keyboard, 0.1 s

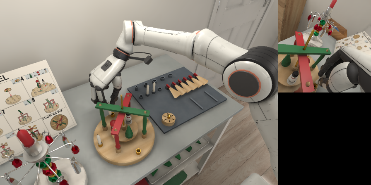R -117 528 498, -1 100 -7, -80 -5 -60, 1, tips 21 55 176, 34 77 178, 9 78 177, -14 61 81, -31 59 73. Base. Camera 644, 1 68 73, 100 -1 0

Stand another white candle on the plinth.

> d1 w1 x1
